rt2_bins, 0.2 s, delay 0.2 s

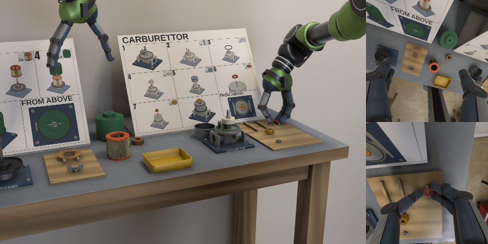R 583 -312 22, 0 1 -100, -22 -97 -1, 14, tips 0 -16 144, 12 16 145, -12 15 146. L 716 220 239, 4 0 -100, 0 -100 0, 126, tips 0 75 145, 12 -74 147, -12 -74 147. Base. Camera -308 627 423, 79 -54 -31, -57 -82 -1

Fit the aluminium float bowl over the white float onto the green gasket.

0 128 132 138 128 128 131 229 128 128 128 128 128 128 128 128 128 128 128 128 128 128 128 0 128 128 128 128 128 128 128 128 128 128 128 128
